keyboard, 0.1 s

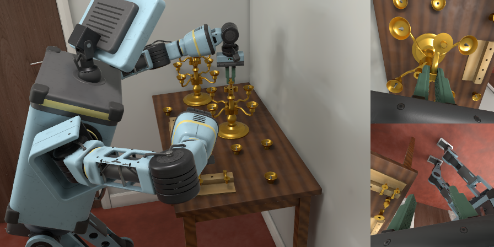R -73 802 1088, -27 95 16, -61 -4 -79, 60. L 131 784 1698, -1 100 0, -100 -1 2, 11. Base. Camera 1055, -4 50 87, 100 8 0

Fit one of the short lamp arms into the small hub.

L> d1 w3 x11
